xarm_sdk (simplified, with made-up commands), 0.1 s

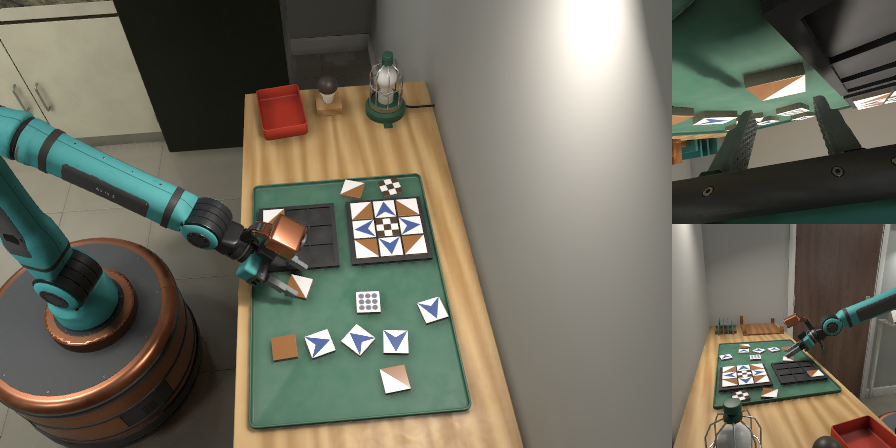R 717 -172 903, 76 -21 -62, 26 97 0, 57. Camera 843 -811 1935, -3 61 -80, 100 1 -3
arm.set_servo_cartesian([716.6, -171.8, 902.7, 180.0, 52.0, 164.8])
arm.set_gripper_position(442)

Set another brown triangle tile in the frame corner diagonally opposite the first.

arm.set_servo_cartesian([717.4, -171.0, 890.4, 180.0, 52.0, 164.8])
